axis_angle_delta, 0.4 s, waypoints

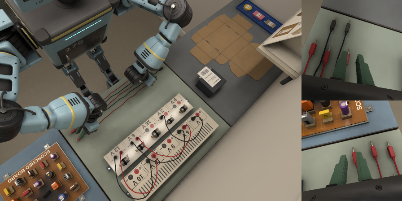R 408 -275 63, 2 -65 -76, -100 -1 -1, 19. L 396 201 67, -3 64 -77, 100 6 1, 19. Base. Camera 721 -186 923, -24 30 -92, 66 74 7

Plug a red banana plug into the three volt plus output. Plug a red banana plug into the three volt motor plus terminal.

right position: -0.2 -0.7 -4.9; rotation: -0.74 0.37 0.56 2.7
left position: -0.2 -0.1 -5.3; rotation: 0.69 0.51 -0.52 2.9
base: 0.0 0.0 0.0
